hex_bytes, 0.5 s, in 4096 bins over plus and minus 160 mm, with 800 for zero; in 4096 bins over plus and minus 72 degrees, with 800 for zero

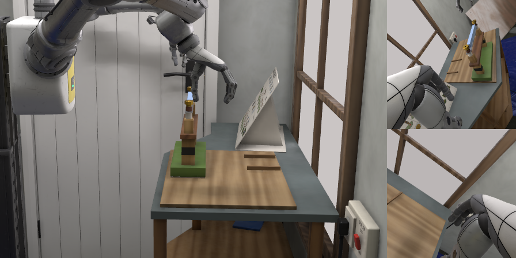R 54 306 1577, -1 100 0, 100 1 -7, 68, tips 12 9 134, 25 93 136, 7 93 135, -11 94 131. L -51 305 2268, 0 100 0, -63 0 78, 20, tips 14 -26 134, 16 -76 135, 7 -47 80, -11 -43 71. Camera 609, 0 25 97, 100 -1 0

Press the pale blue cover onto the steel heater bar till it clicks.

done
